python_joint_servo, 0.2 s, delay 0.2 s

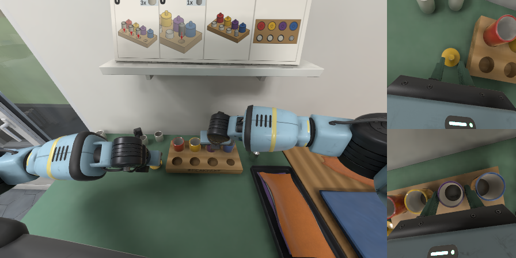R joints 117 14 -106 90 64 -66 78, 593 -16 62, 46 5 -89, 12 -99 0, 60. L joints 92 53 -81 130 -134 88 -97, 469 219 57, 46 5 -88, 11 -99 0, 32. Torso joints 415. Base. Head 8 42. Camera 192 12 508, 74 10 -67, 14 -99 0
right.servo_j([2.050, 0.246, -1.851, 1.564, 1.109, -1.159, 1.362])
right.gripper.move(0.060)
left.servo_j([1.614, 0.920, -1.413, 2.268, -2.347, 1.532, -1.699])
left.gripper.move(0.032)
torso.move(0.415)
base.move(0.000, 0.000, 0.000)
head.move(0.140, 0.733)

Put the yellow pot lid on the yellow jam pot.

right.servo_j([2.093, 0.274, -1.820, 1.644, 1.134, -1.214, 1.384])
left.servo_j([1.614, 0.920, -1.414, 2.267, -2.347, 1.531, -1.699])
head.move(0.141, 0.734)
